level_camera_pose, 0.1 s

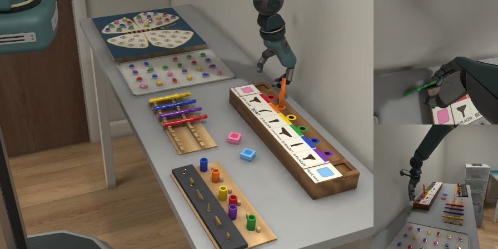R 225 675 1280, -35 87 34, 81 46 -36, 40, tips 16 18 125, 21 74 126, 4 72 126. Base. Camera 747, 0 55 84, 100 1 0
R556669570465587534581546464040t500500500i500500500m500500500 B500500500

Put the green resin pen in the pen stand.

R555669573468592523592536483026t500509500i500493500m500494500
